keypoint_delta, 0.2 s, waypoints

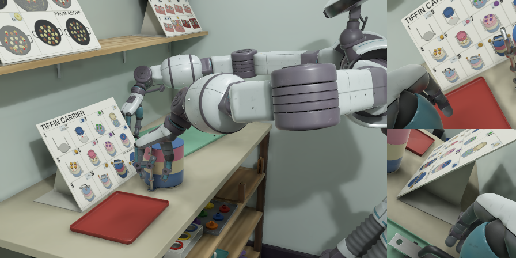R -255 552 1728, 1 100 1, -53 1 -85, 33, tips 21 31 153, 30 84 155, 6 84 155. L -114 499 1165, -1 100 -1, 97 0 -24, 28, tips 21 -25 153, 22 -91 155, 9 -54 93. Base. Camera 635, 0 29 96, 100 -1 0

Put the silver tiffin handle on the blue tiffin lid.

R500505501494501488507500510t500507500i500496500m500494500 L501500499503499501495499502t500500500i500500500m500500500 B500500500
